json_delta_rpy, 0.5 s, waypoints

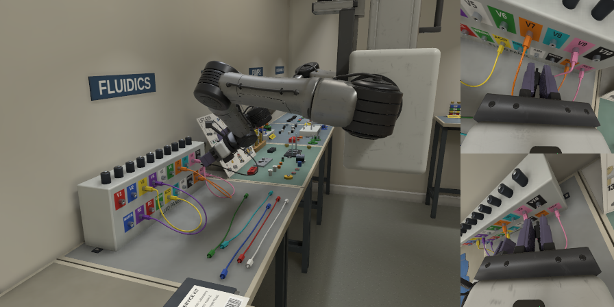R 559 -243 217, 84 10 -53, -14 -91 -38, 13. L 566 -99 163, 81 13 -58, 16 -99 -1, 13. Base. Camera 52 976 494, 35 -90 -25, -93 -36 -2

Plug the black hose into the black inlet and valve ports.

{"right": {"position": {"x": 43.7, "y": 7.2, "z": -57.7}, "rotation": {"roll": 2.1, "pitch": -0.1, "yaw": 8.7}, "grip": 0.00}, "left": {"position": {"x": 37.6, "y": -44.3, "z": -82.7}, "rotation": {"roll": -0.2, "pitch": -0.4, "yaw": -8.7}, "grip": 0.00}, "base": {"forward": 0.0, "left": -0.1, "turn_left": 0.0}}
